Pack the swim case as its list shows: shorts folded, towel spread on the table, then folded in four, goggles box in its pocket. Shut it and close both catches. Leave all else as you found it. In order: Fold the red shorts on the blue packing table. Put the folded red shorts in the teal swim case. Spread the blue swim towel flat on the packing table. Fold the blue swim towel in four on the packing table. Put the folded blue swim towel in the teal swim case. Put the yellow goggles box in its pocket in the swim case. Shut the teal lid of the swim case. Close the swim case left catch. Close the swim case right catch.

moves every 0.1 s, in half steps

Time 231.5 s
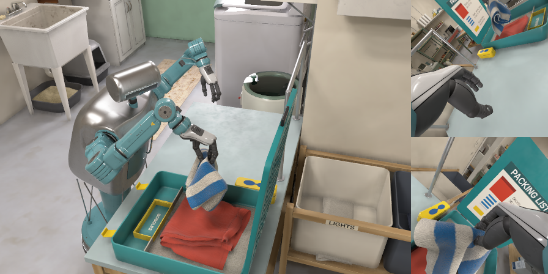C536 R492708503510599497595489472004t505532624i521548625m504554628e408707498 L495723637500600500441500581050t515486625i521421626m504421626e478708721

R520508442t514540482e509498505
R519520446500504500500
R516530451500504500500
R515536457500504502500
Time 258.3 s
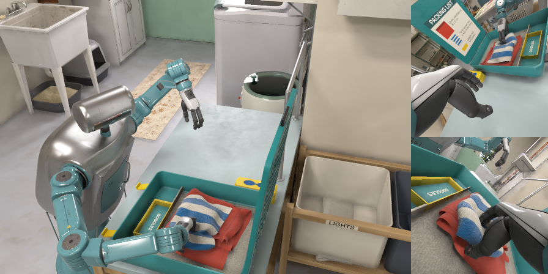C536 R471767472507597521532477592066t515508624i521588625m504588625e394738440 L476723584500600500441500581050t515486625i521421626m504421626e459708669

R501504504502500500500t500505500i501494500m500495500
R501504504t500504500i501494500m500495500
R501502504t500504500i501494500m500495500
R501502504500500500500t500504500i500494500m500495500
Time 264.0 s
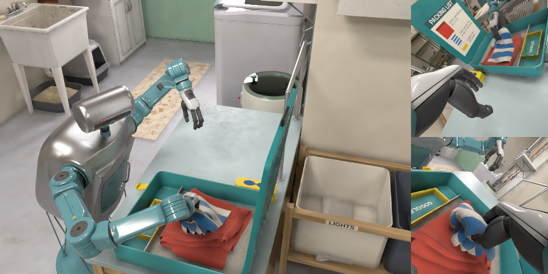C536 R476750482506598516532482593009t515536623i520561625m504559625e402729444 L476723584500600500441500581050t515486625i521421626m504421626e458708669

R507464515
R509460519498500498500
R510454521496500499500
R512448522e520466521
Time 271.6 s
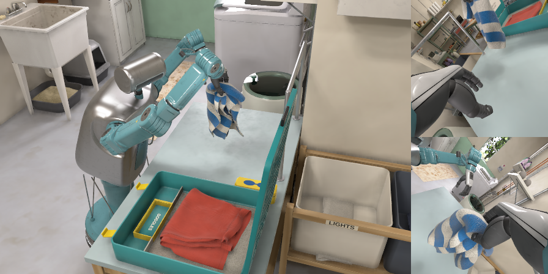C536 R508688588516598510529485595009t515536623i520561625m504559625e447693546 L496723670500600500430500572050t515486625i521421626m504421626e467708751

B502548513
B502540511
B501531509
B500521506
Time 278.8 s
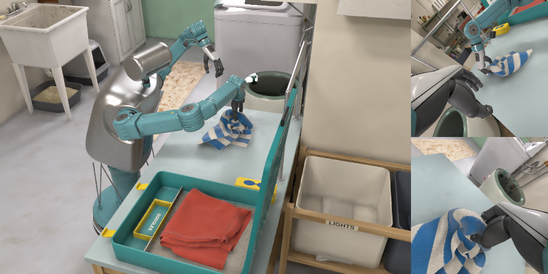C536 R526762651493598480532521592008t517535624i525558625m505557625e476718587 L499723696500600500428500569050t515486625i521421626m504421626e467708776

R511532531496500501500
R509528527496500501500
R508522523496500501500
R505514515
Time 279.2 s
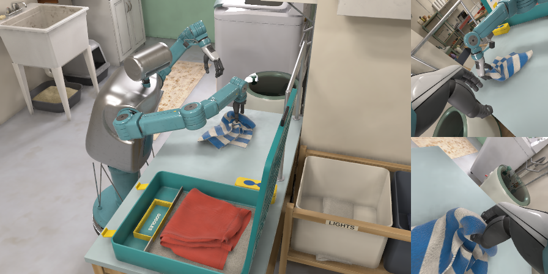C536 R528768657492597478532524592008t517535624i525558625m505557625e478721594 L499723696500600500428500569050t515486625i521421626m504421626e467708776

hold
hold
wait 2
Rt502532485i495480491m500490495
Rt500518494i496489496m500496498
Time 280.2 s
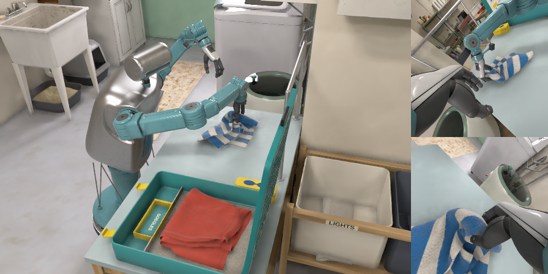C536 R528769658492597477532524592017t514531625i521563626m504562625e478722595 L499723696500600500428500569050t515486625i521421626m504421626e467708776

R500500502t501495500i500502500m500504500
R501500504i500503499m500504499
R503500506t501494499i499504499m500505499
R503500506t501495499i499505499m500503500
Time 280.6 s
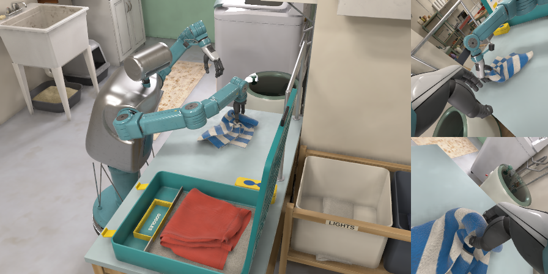C536 R529769658492597477532524592026t515526624i521566625m504567625e478722596 L499723696500600500428500569050t515486625i521421626m504421626e467708776

R501498506t501494499i500505500m500504500
R501498508t500497500m500503500
R504498510t500496500i500505500m500506500
R504500510i500504501e500494512
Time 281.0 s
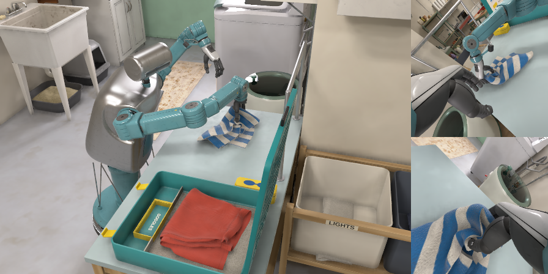C536 R529768660492597477532524592036t516521624i521572625m504571625e478722598 L499723696500600500428500569050t515486625i521421626m504421626e467708776

R504498510t500496500i500505500m500505500
R504492513
R505486519500500502500i500502500m500503500
R508478523
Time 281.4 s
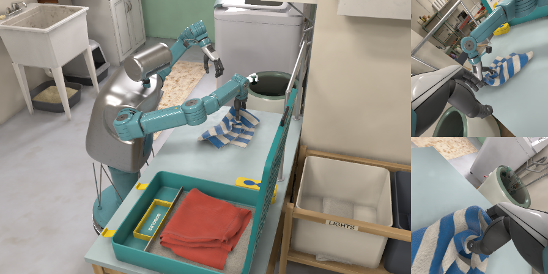C536 R530767663492597477532524592044t515517624i521576625m504576625e478721602 L499723696500600500428500569050t515486625i521421626m504421626e467708776

R510472521
R511468516
R512466508503500495500
R512464500509500492500
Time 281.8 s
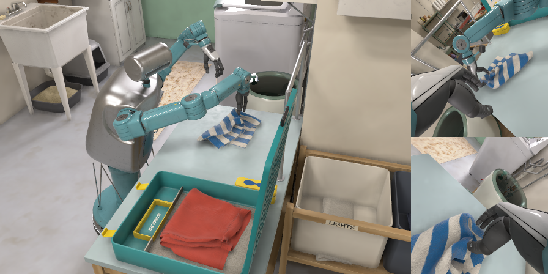C536 R532760666492597478532523592045t515517624i521577625m504577625e478719609 L499723696500600500428500569050t515486625i521421626m504421626e467708776

R515462491512498490500
R518460487512498490500
R522456484514500489500
R525452479514500489500
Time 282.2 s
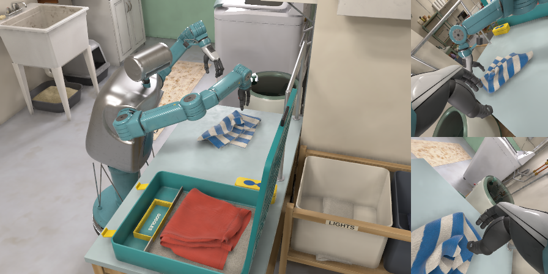C536 R536752665500599487532512594045t515517624i521577625m504577625e477717604 L499723696500600500428500569050t515486625i521421626m504421626e467708776

R528448473514500487500
R531444468512500488500e494480489
R524456474511500492500e497482496
R512478488
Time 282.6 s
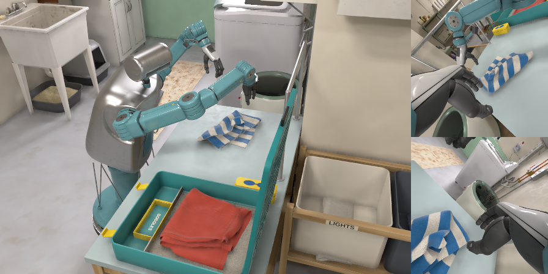C536 R542741659507600497533501594045t515517624i521577625m504577625e476713601 L499723696500600500428500569050t515486625i521421626m504421626e467708776

hold
hold
hold
R496500490t500505500i500495500m500495500 L493504485t500495500i500505500m500506500
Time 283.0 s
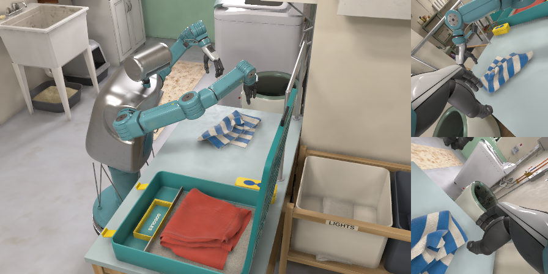C536 R543741659508600497533500595045t515517624i521577625m504577625e476713601 L499723696500600500428500569050t515486625i521421626m504421626e467708776

R494502479 L489506469
R492502467i500495500 L484510456t500495500i500506500
R490504465t500499500i500499500m500501500 L484512452t500499500i500502500m500501500
R489504461500500502500t500507499i500495499m500498499 L481514447t500493499i500506499m500503499
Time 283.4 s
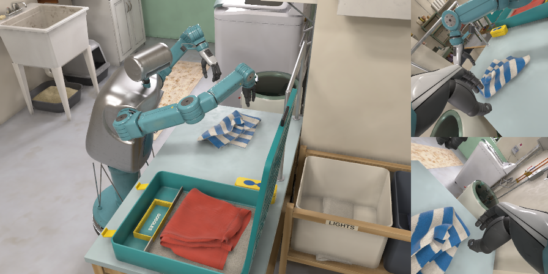C536 R541741652508600497533500594037t515521624i521572625m504574625e476714594 L496725686500600500428500569040t515481625i521427626m504427626e470706771

R489506457t500500501i500499500m500498500 L478516441t500498500i500501500m500501500
R488508455t500504500i500496500m500498500 L477520435t500495499i500504499m500503499e519472456
R486510456500498502500t501513497i500491498m500495499 L476522433t500501500i500498500m500499500
R486514454t500502500i500499500m500500501 L476524431500502500500i500499500
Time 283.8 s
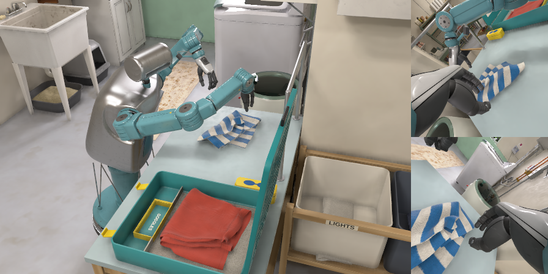C536 R538743643507600498532500595023t516530623i521565624m504570624e474715584 L491730673500600500428500569034t515477624i521429625m504428625e474700762

R486516454500500502500t499497501i500503501m500500501e486506452 L476526429m500499500
R486516454502500502500t499492502i500506501m500501501e486504454 L476528429
R486514456503500504500 L474528429
R487522458i500501500 L476530429498502500500
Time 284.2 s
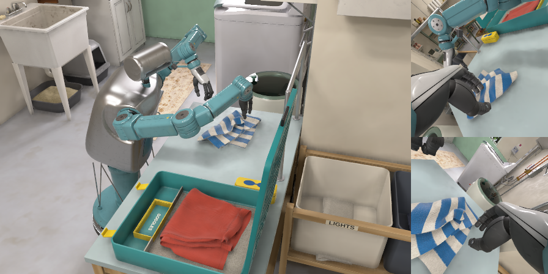C536 R535746633505600499532499595032t515524625i521570625m504570625e471717574 L485736657500600500428500570036t515478624i521428625m504428625e479695749

R487526460503500504500 L478532431498504500500
R487528460 L479534435500506500500e513490435
R487528462502500502500 L479536437500506500500e509490437
R488530466502500502500 L480534441498506498500
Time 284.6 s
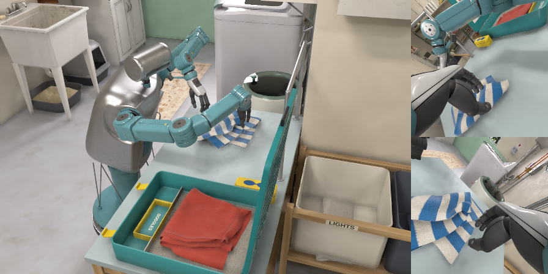C536 R532753625504600501532498595032t515523625i521570626m504570625e468722565 L481743644500600500431500572036t515478624i521428625m504428625e482693734

R489532469503500504500 L481534447498506498500
R491532473503500504500 L484532452500506500500
R492530477 L486530456
R493526481502500502500 L489526461500504500500
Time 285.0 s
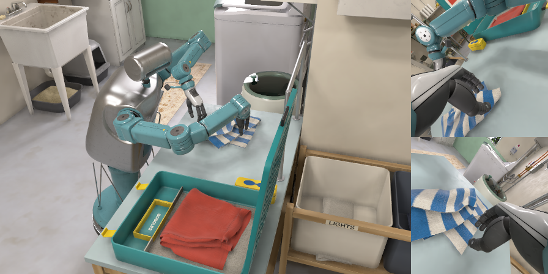C536 R530759620502600502532497595032t515523625i521570626m504570625e465726560 L478750633500600500434500575036t515478624i521428625m504428625e484694723

R493520483 L491522469
R496512490 L495514483
hold
L500500500
hold
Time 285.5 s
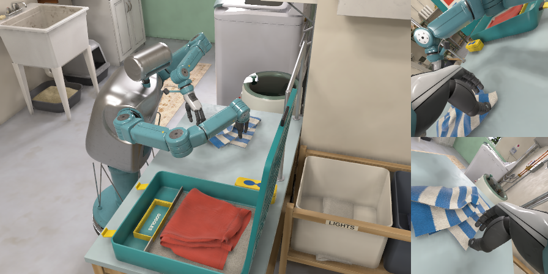C536 R530761618501600503532497595032t515523625i521570626m504570625e464728557 L477752630500600500434500575036t515478624i521428625m504428625e485695718

hold
hold
hold
R500498500
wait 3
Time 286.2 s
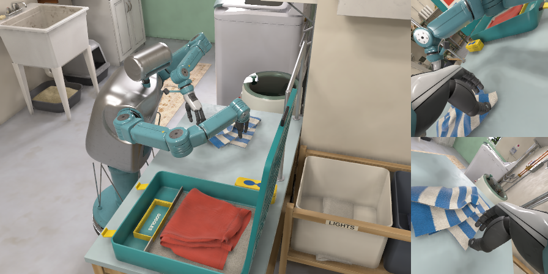C536 R530761618502600503532497595032t515523625i521570626m504570625e464728558 L477752630500600500434500575036t515478624i521428625m504428625e485695718

R502504500502502500500 L506506497502500502500t500506500i500494500m500494500
R502510498502506500500 L511512492505500505500t500508500i500492500m500492500
R500516498500508500500 L514518489507500507500
R500516498500508500500e490496490 L516520489507500507500i500496500
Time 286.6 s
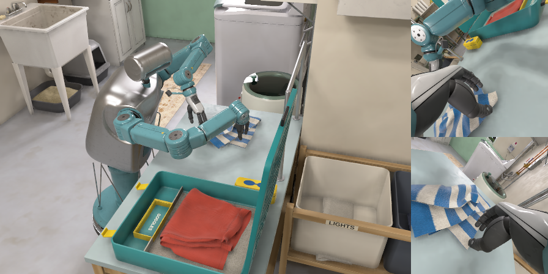C536 R530763618502600503536496593032t515523625i521570626m504570625e463729557 L479755629496600504434495575050t515485624i521421625m504420625e486697716

R500516500502510500500e492500489 L516524489508500509500t500502500
R502518498502512500500e492506487 L516528489510500508500e509514480
R502522498502512500500 L515534491512500508500e506516477
R500522498502512500500 L511534492510500508500e507516481
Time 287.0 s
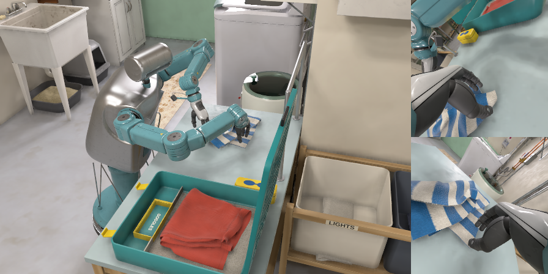C536 R530767617502600505544495590032t515523625i521570626m504570625e462730554 L482761627490599511435485575052t515486624i521420625m504420625e488700712

R500522498502512500500 L505536495507500507500
R502520498502510498500 L502536498505500503500
R502520500502510498500 L500534500
R500518500502510500500 L500534500
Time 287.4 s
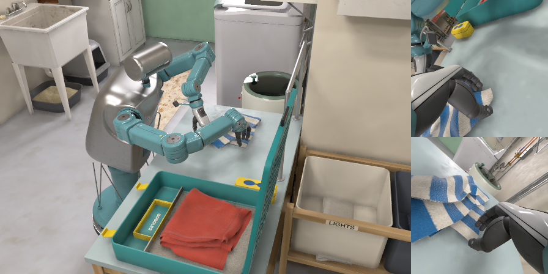C536 R530772617504600506551493586032t515523625i521570626m504570625e460731552 L482768627488598514436481574052t515486624i521420625m504420625e489704709

R502514498502508500500 L500530500
R502510498502506500500 L500524500
R500506500500504500500 L500514500
hold
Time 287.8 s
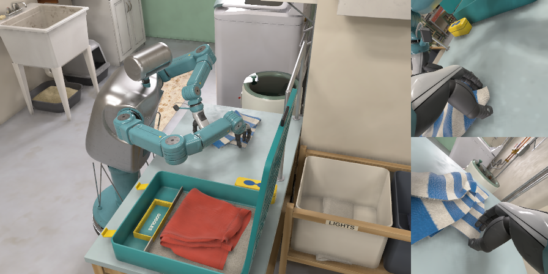C536 R530774617504600506554493584032t515523625i521570626m504570625e459732551 L482773627488598514436481574052t515486624i521420625m504420625e490706708

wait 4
L502498500
hold
hold
hold
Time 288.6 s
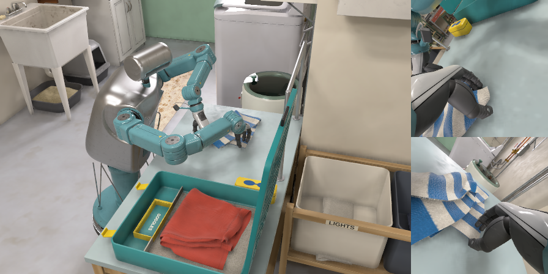C536 R530773617504600506554493584032t515523625i521570626m504570625e459732551 L482772627488598514436481574052t515486624i521420625m504420625e490706708

L498500500502500502500t500498500i500501500
L496500503503500504500t500492500i500505500m500502500
L497500505503500504500t500497500i500502500
L497500505502500502500t500495500i500505500m500505500
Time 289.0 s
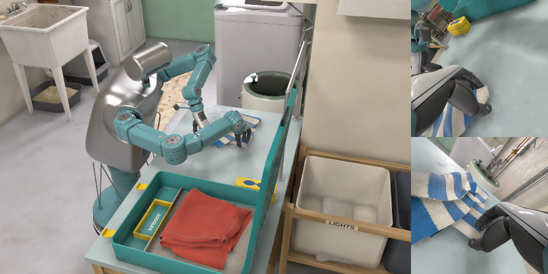C536 R530773617504600506554493584032t515523625i521570626m504570625e459732551 L482772627486598516436479574045t515482624i521423625m504421625e490706708

L497500505502500502500t500497500i500505500
L497500505503500504500t500496500m500505500
L499500504505500503500t500497500i500505500m500504500
L498500502t500497500i500505500m500504500
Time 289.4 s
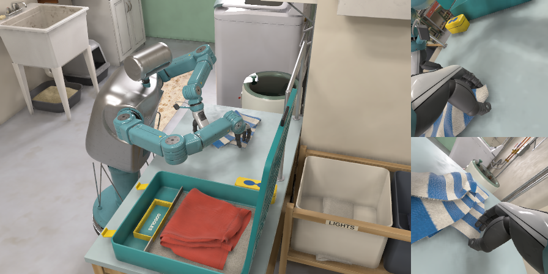C536 R530773617504600506554493584032t515523625i521570626m504570625e459732551 L481772628484597518436476573036t515478624i521429625m504427625e490707708

L496500503t500497500i500505500m500504500
L497500505t500496500i500505500m500504500
L497498505t500496500i500505500m500504500
L496498503500500502500t500496500i500505500m500504500
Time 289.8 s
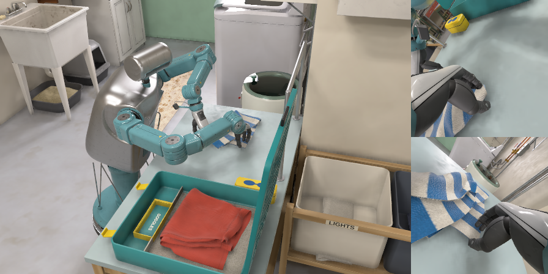C536 R530773617504600506554493584032t515523625i521570626m504570625e459732551 L480772629484597518436476573027t515474624i521435625m504431625e490706709

L496498503t500496500i500505500m500504500
L497498505t500494500i500505500m500507500
L497496505t500496500i500505500m500504500
Lt500496500m500504500
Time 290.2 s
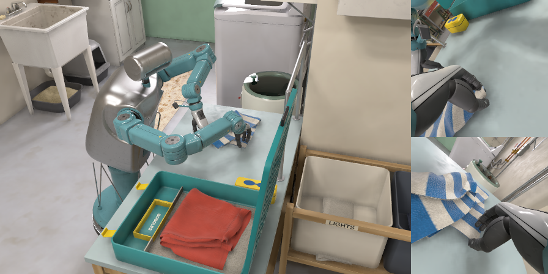C536 R530773617504600506554493584032t515523625i521570626m504570625e459732551 L480771630483597518437475573016t516469624i521441626m504437625e490706709

Lt500496500m500505500
L498500500t500496500i500503500
Lt499495500m500505500
Lt500497500m500501500
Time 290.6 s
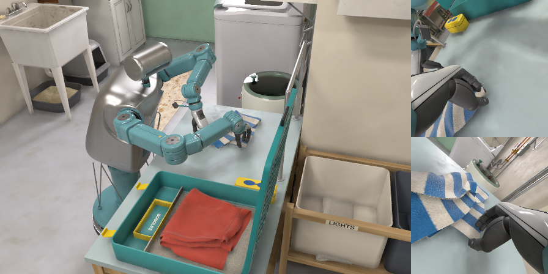C536 R530773617504600506554493584032t515523625i521570626m504570625e459732551 L479771630483597518437475573007t515465625i521443626m504442625e490706709

Lt501485495i499511496m500505498
Lt503474489i499518492m500509496
Lt504468483i498522489m500512494
hold
Lt504470484i497520490m501510495
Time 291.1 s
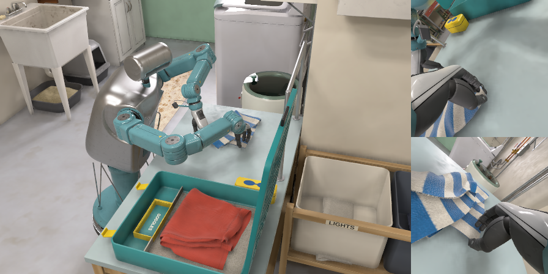C536 R530773617504600506554493584032t515523625i521570626m504570625e459732551 L479771630483597518437475573000t516459623i522448624m503445624e490706709

hold
Lt504470484i497521490m501511495
Lm501511495
hold
Lt504469484i498521489m501511495
hold
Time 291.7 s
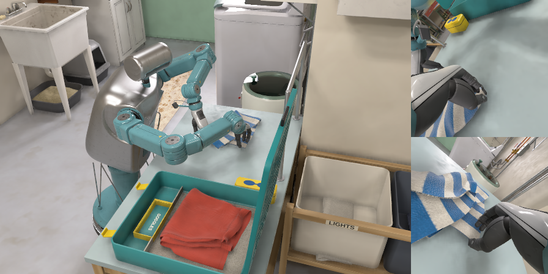C536 R530773617504600506554493584032t515523625i521570626m504570625e459732551 L479771630483597518437475573000t515460623i521448625m504446624e490706709

hold
R500504500 Li498521489
R500506500
R500508500
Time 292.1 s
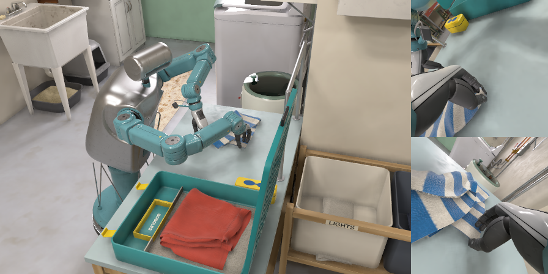C536 R530774617504600506554493584032t515523625i521570626m504570625e459732551 L479771630483597518437475573000t515460623i521448625m503446624e490706709

R502508500t500503500i500498500m500499500
R502508502t501509498i500495499m500497499
R503508504t500505500i500495500m500495500
R503506506t501512497i500492498m500496499
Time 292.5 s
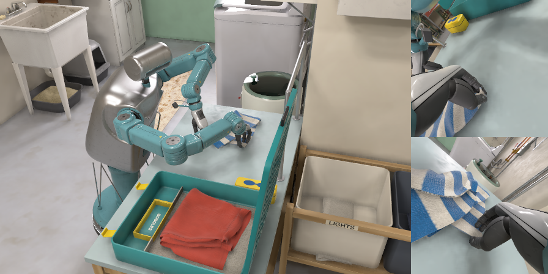C536 R531775617504600506554493584024t515528624i521566625m504567625e460733552 L479771630483597518437475573000t515460623i521448625m503446624e490706709

R503506506t502523492i499485495m500492497
R503508504t504534485i499478491m500489495
R503506504t503526488i499482493
R503504504t502520491m500494499 L500498500
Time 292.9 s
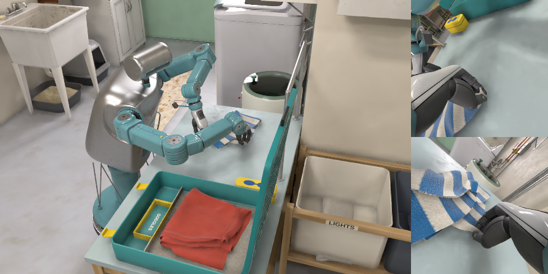C536 R531776619504600506554493584001t517543620i520558623m504558621e460733552 L479771630483597518437475573000t515460623i521448625m503446624e490706709

R503504504t502520490i500484494m500495499
R503506504t502521490i500483494m501495499
R503508504t502522489i500481493m501494498
R503508506m501494498
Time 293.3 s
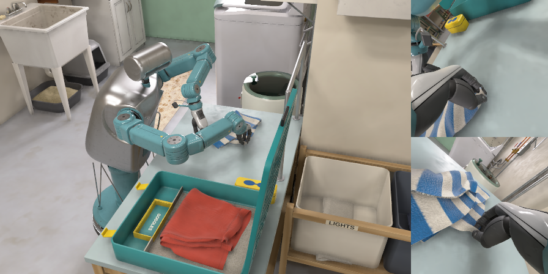C536 R532775619504600506555492583000t518542621i523558623m505557622e461733553 L479771630483597518437475573000t515460623i521448625m503446624e490706709

Rt502524488i498481492m500494498
R501508504m500494498
Rm500494498
Rt504525488i500480492m500494498
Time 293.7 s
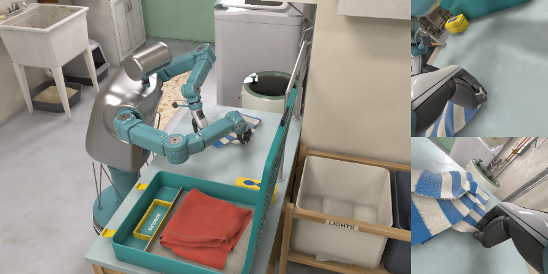C536 R532775620504600507554492584000t515543621i518558624m505555622e461733554 L479771630483597518437475573000t515460623i521448625m503446624e490706709

hold
R502506498m500493498
Rt506526487i503479491
R502508498m501492497
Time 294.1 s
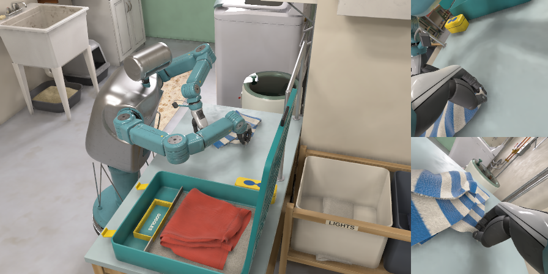C536 R532775620504600506554492584000t517543622i522557624m504555623e461733554 L479771630483597518437475573000t515460623i521448625m503446624e490706709

Rt504527486i501478490
Rt502527486i495480491m501492496
hold
hold
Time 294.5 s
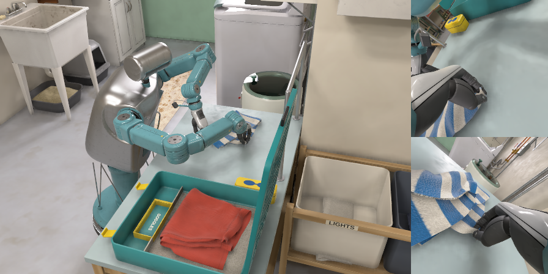C536 R532775620504600507554492584000t515544622i521557625m505554623e461733554 L479771630483597518437475573000t515460623i521448625m503446624e490706709

Ri498478490m500492497
R502508498i499478490 L500498500
R500502498t504527486 L496492503
R498496498 L493484505500500498500
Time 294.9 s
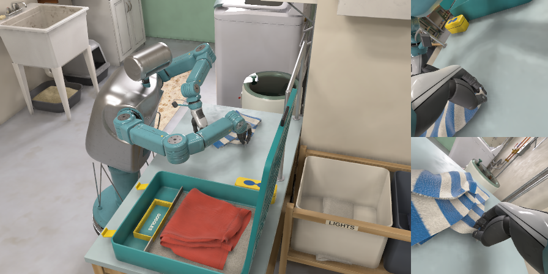C536 R532775620504600506554493584000t515543622i522557625m504554624e461733554 L479770630483597518437475573000t515460623i521448625m503446624e490706710

R500488498m501491496 L489478506
R500482498498500500500t504528485i498477489 L487474506e490476510
R500476498 L485474509498504498500e490478512
R501474496498498502500i498477489 L486476511495508497500
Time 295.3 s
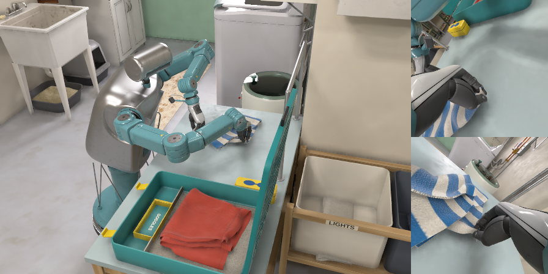C536 R532771619504600505554494584000t515543622i520557625m505554624e462731554 L476765632485597517438477575000t515460623i521448625m503446624e488701711

R501472496498498502500 L484478511495510497500
R499474496496496503500 L484478511495512497500
R499472496496496501500 L483478509495512495500
R501472496496496503500 L483482509493512495500t505468484
